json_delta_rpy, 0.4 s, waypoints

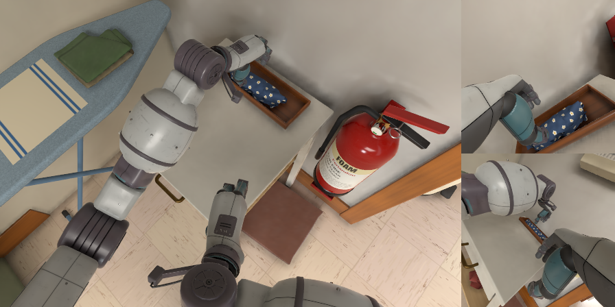R 627 58 129, 23 4 -97, 96 16 23, 60, tips 21 18 153, 30 98 155, 6 98 155. L 1024 170 113, 29 1 -96, -91 32 -27, 60, tips 22 -18 153, 30 -98 154, 6 -98 155. Base. Camera 537 -27 782, 32 21 -93, 41 -91 -6

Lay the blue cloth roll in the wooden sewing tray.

{"right": {"position": {"x": -0.1, "y": 0.6, "z": -0.1}, "rotation": {"roll": -0.1, "pitch": 0.0, "yaw": 0.0}, "grip": 0.50, "thumb": {"thumb_x": -0.1, "thumb_y": 0.0, "thumb_z": -0.4}, "index": {"index_x": -0.2, "index_y": -0.7, "index_z": -0.3}, "middle": {"middle_x": 0.1, "middle_y": -0.6, "middle_z": -0.2}}, "left": {"position": {"x": -93.2, "y": 35.2, "z": 15.5}, "rotation": {"roll": -4.0, "pitch": 1.7, "yaw": -2.6}, "grip": 0.50, "thumb": {"thumb_x": 0.3, "thumb_y": 0.3, "thumb_z": 0.6}, "index": {"index_x": 0.0, "index_y": -0.2, "index_z": 0.0}}, "base": {"forward": -0.1, "left": 0.0, "turn_left": 0.0}}
